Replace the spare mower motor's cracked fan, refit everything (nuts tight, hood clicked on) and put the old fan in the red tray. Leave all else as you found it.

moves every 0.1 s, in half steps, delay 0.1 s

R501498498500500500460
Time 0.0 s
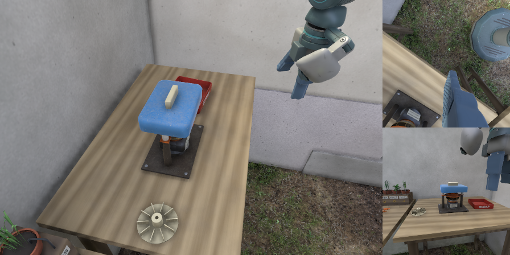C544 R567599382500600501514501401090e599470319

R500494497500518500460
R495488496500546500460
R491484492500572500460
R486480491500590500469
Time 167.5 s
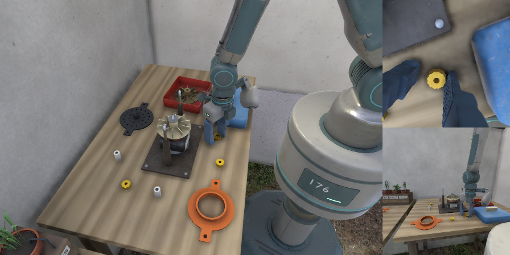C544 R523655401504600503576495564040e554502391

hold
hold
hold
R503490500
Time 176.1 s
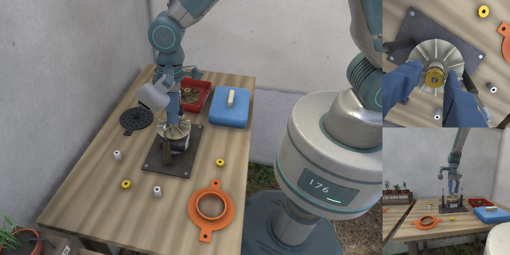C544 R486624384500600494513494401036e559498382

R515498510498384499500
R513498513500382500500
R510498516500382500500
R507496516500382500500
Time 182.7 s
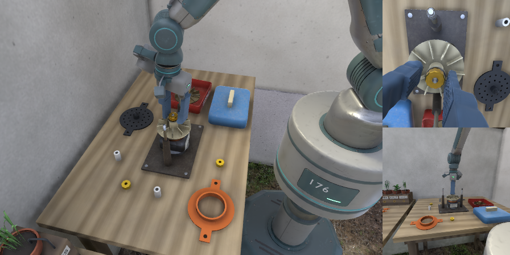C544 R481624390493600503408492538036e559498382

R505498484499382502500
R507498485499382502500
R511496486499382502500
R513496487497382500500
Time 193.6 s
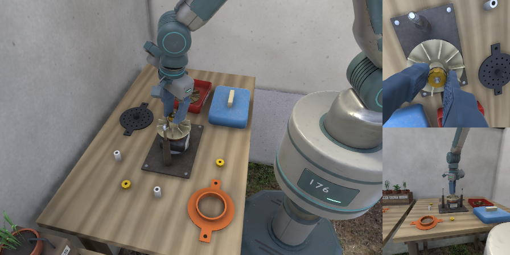C544 R483623391490599510432486572026e561496381

R503500503501506498500
hold
R502500501500500500500
hold
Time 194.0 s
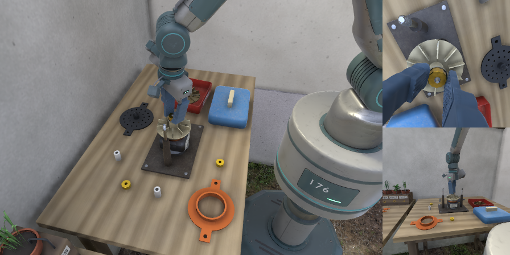C544 R483623391491599511436486576025e560496380

R503500503500506500500
R505500504500516500500
R505500504500522500500
R505500504500524500500
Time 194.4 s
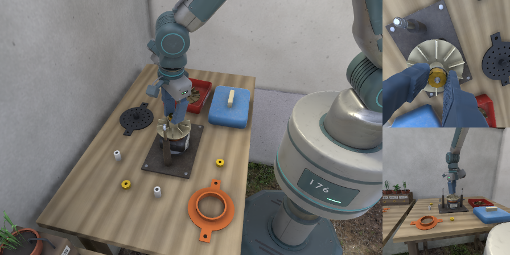C544 R483623391492599511442486580025e560496380

R503500503500518500500
hold
hold
R502500501499504502540
R502500501499504502540
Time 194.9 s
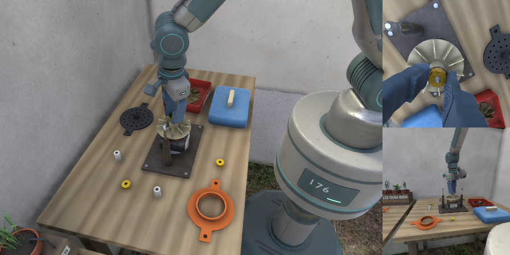C544 R483623391493599512449486585025e560497380

R502500501500504500540
R502500501500502500540
R503498500500500500540
R504496501499500502522
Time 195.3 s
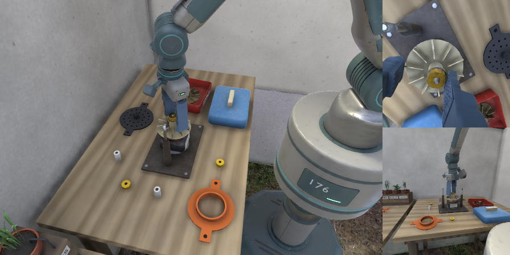C544 R483624392493599512450486585067e560497380

hold
hold
hold
R502496501
R500492503
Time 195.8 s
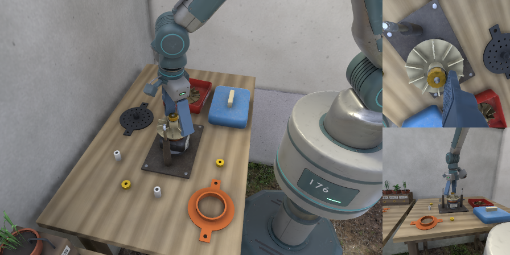C544 R483624392493599512450486586089e560497380

R500478503
R504458498
R510438478500492500500
R519424451500480500500
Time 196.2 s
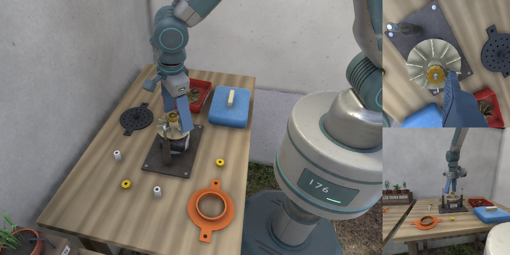C544 R483621392493599512450486586089e562495380

R527436422500466500500
R535464397500456500500
R538496387500454500500
R539520385500452500500
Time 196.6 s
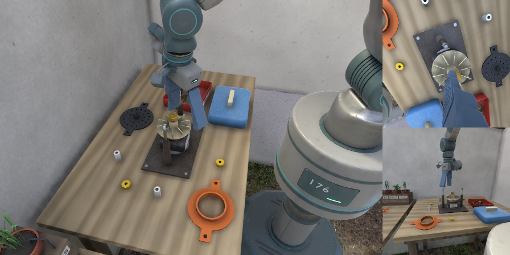C544 R488607376490599510432485571089e574489375

R537542391498454499500
R535558397498456499500
R531576407497462500500
R528588417497466500500
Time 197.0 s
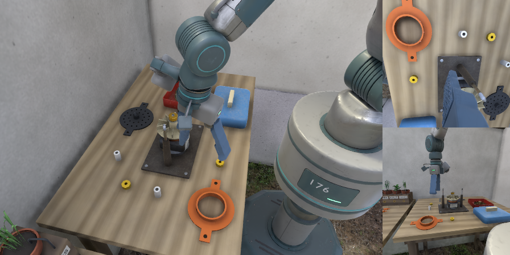C544 R495615352487599507411485544089e574490366

R523598436499472502500
R517602454499480502500
R511588473497490500500
R506562489497496500500
